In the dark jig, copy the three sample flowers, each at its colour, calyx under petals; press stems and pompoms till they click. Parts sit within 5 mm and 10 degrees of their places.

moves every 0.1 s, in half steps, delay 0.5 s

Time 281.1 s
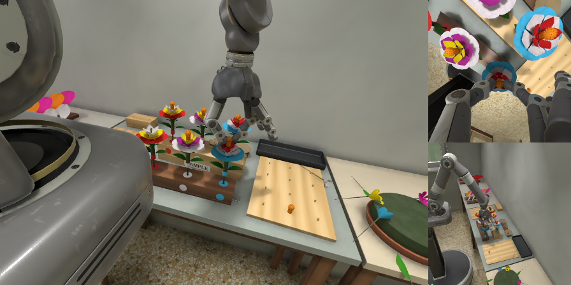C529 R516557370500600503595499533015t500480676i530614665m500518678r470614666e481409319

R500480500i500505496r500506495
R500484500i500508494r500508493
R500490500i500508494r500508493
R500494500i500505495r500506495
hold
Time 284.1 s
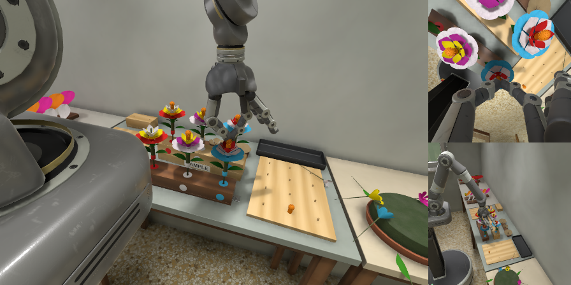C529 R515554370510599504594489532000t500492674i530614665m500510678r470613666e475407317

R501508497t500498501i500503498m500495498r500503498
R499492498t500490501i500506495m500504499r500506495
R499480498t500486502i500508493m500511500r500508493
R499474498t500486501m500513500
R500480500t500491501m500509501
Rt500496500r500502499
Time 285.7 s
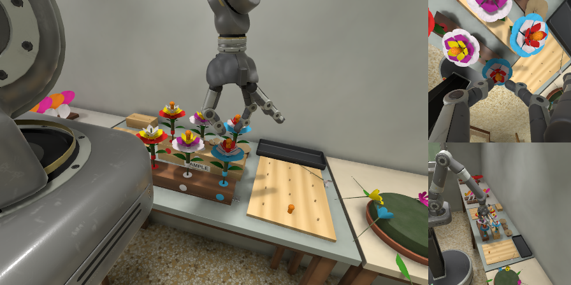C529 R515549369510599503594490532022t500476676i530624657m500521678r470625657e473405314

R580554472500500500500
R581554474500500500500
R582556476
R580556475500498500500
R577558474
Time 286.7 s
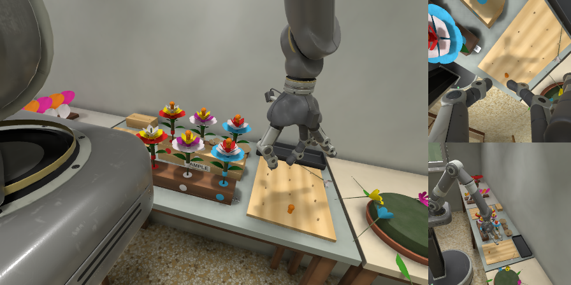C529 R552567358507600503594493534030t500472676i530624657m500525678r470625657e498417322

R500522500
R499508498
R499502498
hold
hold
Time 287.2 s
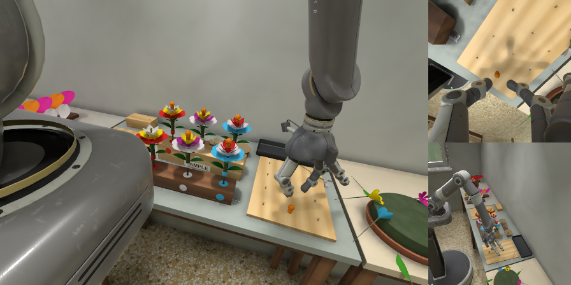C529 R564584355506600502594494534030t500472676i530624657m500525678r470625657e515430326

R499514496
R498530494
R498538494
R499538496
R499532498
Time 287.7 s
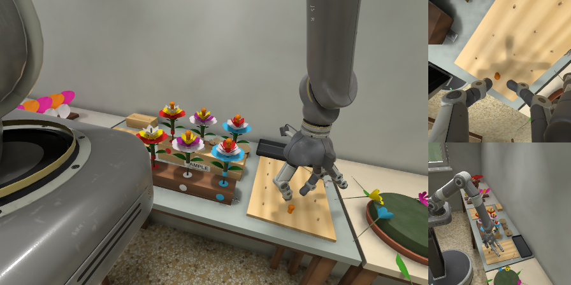C529 R564586354506600503594493534030t500472676i530624657m500525678r470625657e516432327

R498526501
R500516500
R500508500
hold
hold
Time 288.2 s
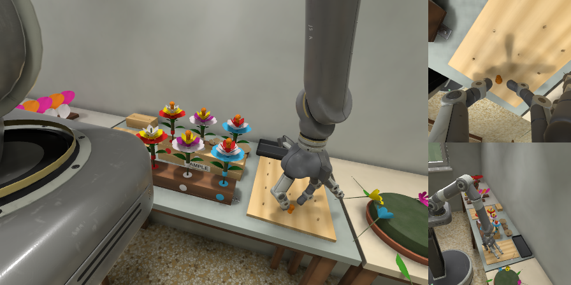C529 R563595353506600502594494534030t500472676i530624657m500525678r470625657e520437329

Rt500504500m500496500
R499498498t500505500m500495500
Rt500505500m500495500
Rt500505500m500495500
Rt500505500m500495500
Rt500502500m500499500
Rt500503499i500498503m500496499r500498502
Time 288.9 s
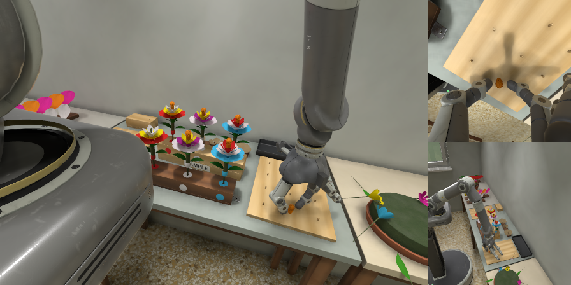C529 R563598353506600502594493534028t500473676i530624657m500525678r470625657e522440330

Ri500496504r500496503
Ri500494505r500495504
Ri500492506r500496503
Ri500494505r500494505
Ri500495504r500494505
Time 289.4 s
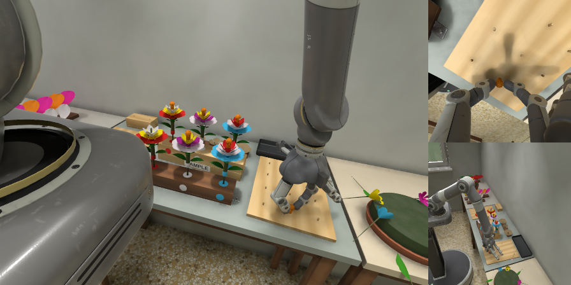C529 R563598353506600503594493534015t500479676i530624657m500518678r470625657e522440330

Rr500495504
hold
hold
hold
hold
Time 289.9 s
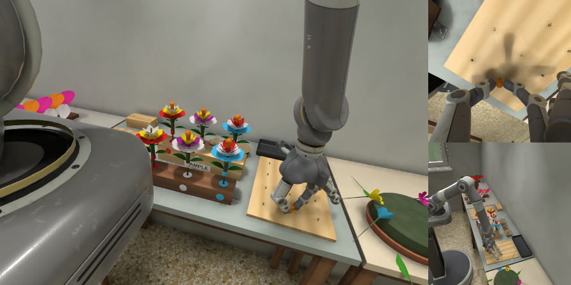C529 R563598353506600503594493534014t500480676i530616664m500517678r470619662e522440330

hold
R500496500
R500480500
R500462500
R497450499
R500446500
R500446500e479464476
R500446500498498501500e479466476
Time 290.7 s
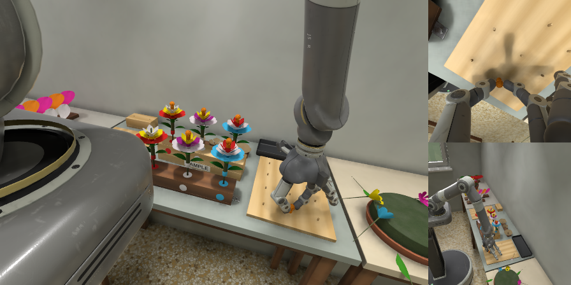C529 R563597353506600503594493534014t500480676i530614666m500517678r470614666e521440330

R500444500e472466480
R496444501e469466482
R489442502e465464480
R482438502e459462479
R471438503e452460479
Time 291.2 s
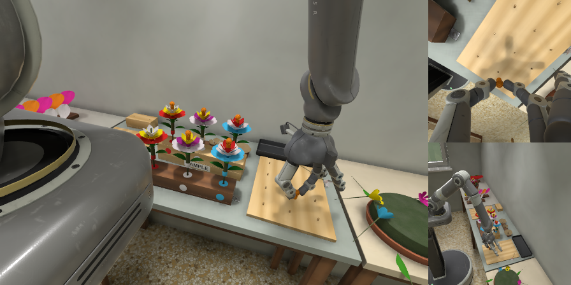C529 R563583353506600503594493534014t500480676i530614666m500517678r470614666e515430325

R456442503500498500500e448460480
R440450504e440462480
R425460507
R412472509
R403484510499498503500
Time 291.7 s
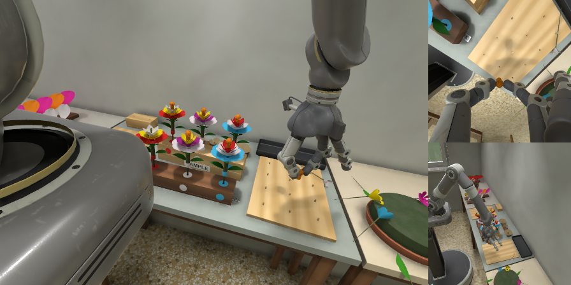C529 R560566353506600502594493535014t500480676i530614666m500517678r470614666e506420319

R399490511
R398490514
R397490519500498500500
R399492522
R400492527
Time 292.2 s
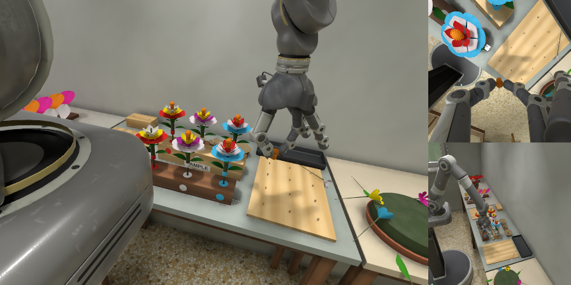C529 R540555355507600503593493535014t500480676i530614666m500517678r470614666e489410314

R402490530
R404490536499498503500
R404490541
R408492546
R409492547
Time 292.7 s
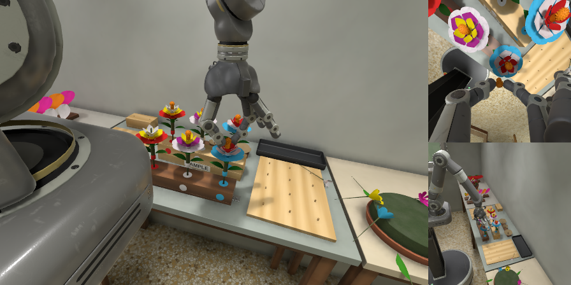C529 R511552360507600503593492537014t500480676i530614666m500517678r470614666e474404309

R410492549498498501500
R410492549
R415496546501498502500
R426502541
R455516526
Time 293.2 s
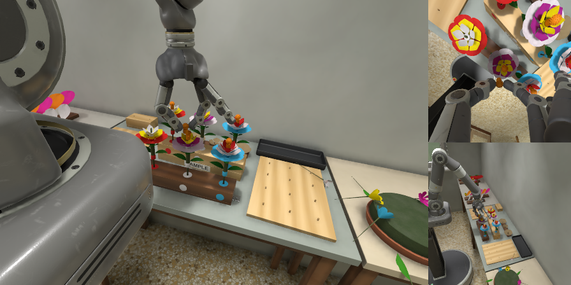C529 R484549371506600503593493537014t500480676i530614666m500517678r470614666e465403309

R481528511
R495522503
R498508501
R500502500
hold
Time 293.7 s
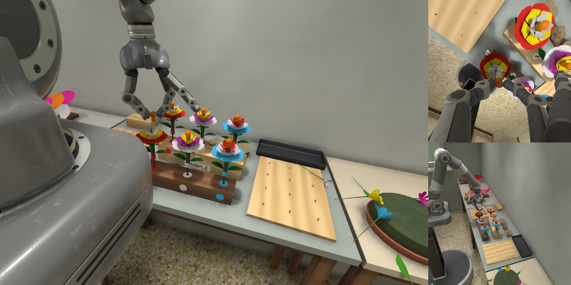C529 R462549384506600503592493539014t500480676i530614666m500517678r470614666e460405316

hold
hold
R501504497
R501508497
R500510500
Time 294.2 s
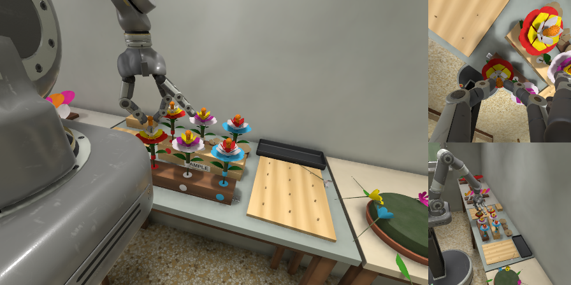C529 R460553384506600503592493539014t500480676i530614666m500517678r470614666e459407320

R500512500
R500512500
R500510500
R500506500
hold
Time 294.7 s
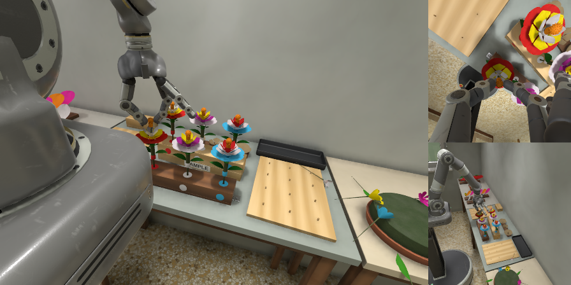C529 R461554384506600503592494539014t500480676i530614666m500517678r470614666e459407321

hold
Rt500501500
Rm500499500
Rt500499500m500501500
Rt500498500m500502500
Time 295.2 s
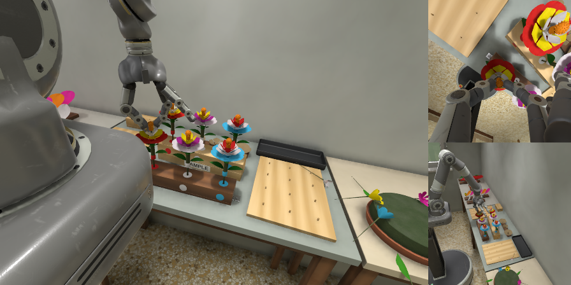C529 R460556384506600503592494539014t500480676i530614666m500517678r470614666e459408323

Rm500502500
hold
R500498500i500504497m500501500r500504497
R500490500i500507494m500501500r500507494
R500482500i500509493r500508493
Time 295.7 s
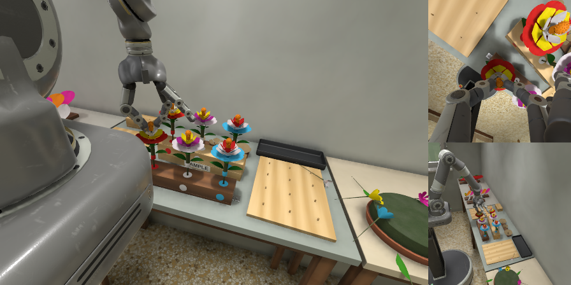C529 R460556384506600503592494539016t500479676i530614666m500518678r470614666e459408323

R500480500i500507494r500507494
R500482500
R500490500i500502498r500503498
R500496500
Ri500501499
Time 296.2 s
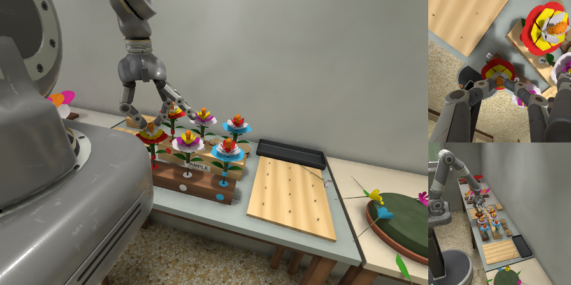C529 R460555384506600503592494539019t500478676i530618662m500520678r470618662e459408322

hold
hold
Rt500505500m500495500
hold
Rt500505500m500495500
Rt500505500m500494500
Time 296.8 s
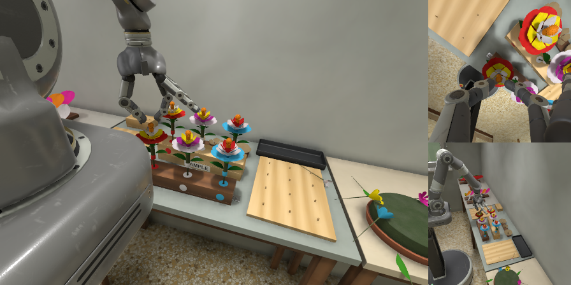C529 R460552384506600503592494539019t500478676i530624657m500520678r470625657e459406319

Rt500505500m500495500
Rt500505500m500494500
Rt500505500m500494500
Rt500505500
R500502500501500497500t500503499i500500501m500494498
R500510500501500494500t500511495i500496504m500483492r500497503
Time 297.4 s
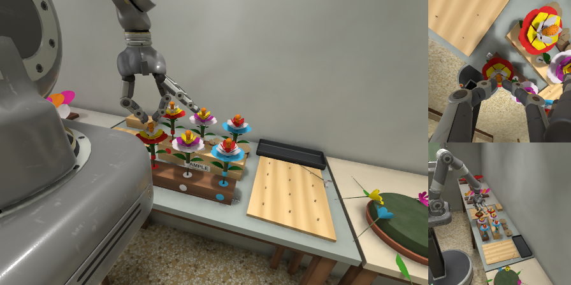C529 R460552384506600503592494539006t500484676i530624657m500514678r470625657e459406319

R498516501502500496500t500507497i500493506m500489495r500491508
R498518501502500496500t500503499i500493506m500495498
R499520498t500504499i500492506m500491497
R501524497t500504499m500489496r500499501
R502526499i500497502m500490496r500502499
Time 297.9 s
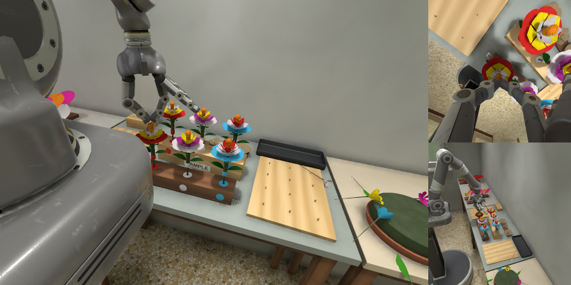C529 R460552384507600503592492539000t500489676i530625657m500508679r470625657e459406320

R502526499498500501500t500502500
Ri500501499r500502498
hold
R502524496t500503500m500487496
hold
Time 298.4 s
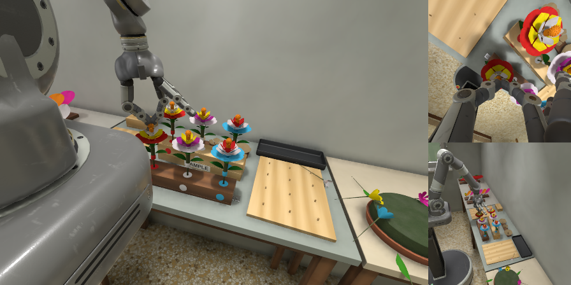C529 R460554385510599505592489539000t500492674i530614665m500510679r470617664e457407321

Rt500504499i500499501m500485494r500503498
Rt500501500m500489496
R502520499m500493498r500502498
R502504499t500501500i500500499m500498500r500499501
R502488499t500499500i500501499m500501500
R502478499t500498500m500503500r500497502
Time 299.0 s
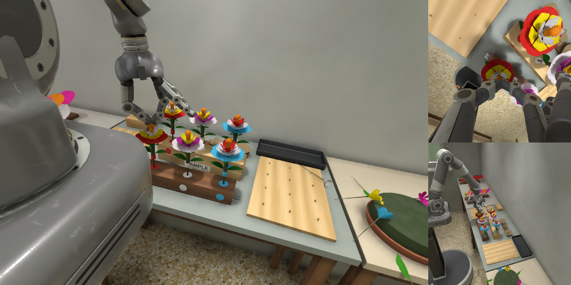C529 R460554385509599505592489539000t500493674i530615665m500510679r470615665e457407321

R502474499t500492501i500504498m500507500r500501499
R500484500t500486501i500506496m500510499r500506495
R500494500t500487501i500507495r500508493
Rt500491501i500505495r500507494
Rt500495501i500504497
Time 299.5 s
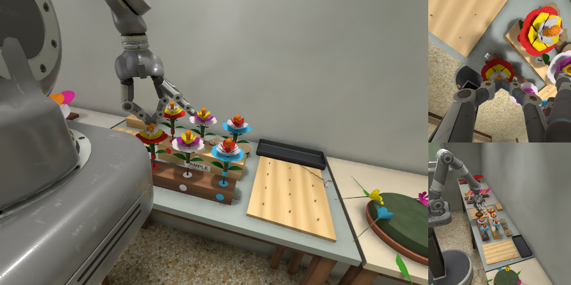C529 R460553384509599504592490539000t500492674i530614665m500510679r470617664e457407320

Ri500504496
Ri500504496r500501499
R500494500t500493500i500502498m500506500
R500476500t500485500m500514500
R500456500t500478500m500522500
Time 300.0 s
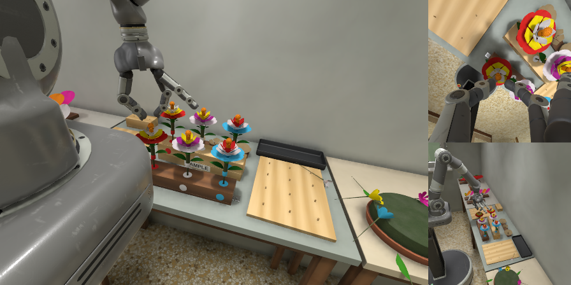C529 R460549384509599504592490539019t500479675i530622660m500521678r470622659e458405317

R500440500t500476500m500524500
R500432500
R500428500m500509500
R500430500
R500446500
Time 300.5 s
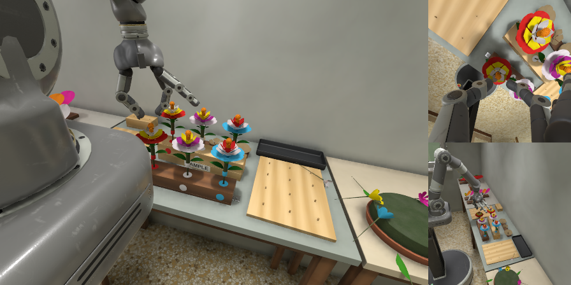C529 R460547384509599504592490539032t500472676i530625657m500527678r470624657e458405315

R500466500
R500484500
R501494502
hold
R500500500
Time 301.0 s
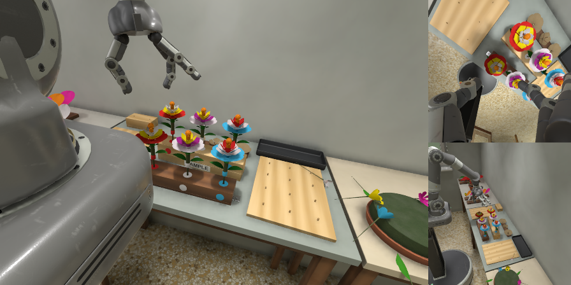C529 R460528384509599505592490539078t500449676i530625657m500550678r470624657e458401301

hold
hold
hold
hold
hold
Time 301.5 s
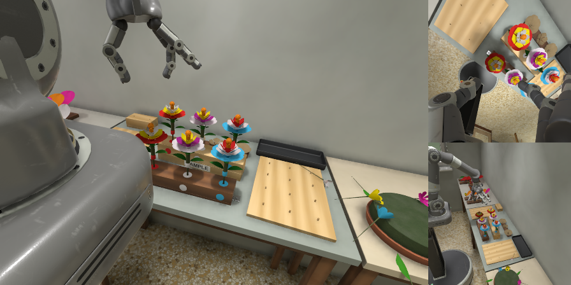C529 R460523384509599504592490539079t500448676i530625657m500550678r470624657e458401298

hold
hold
hold
hold
hold
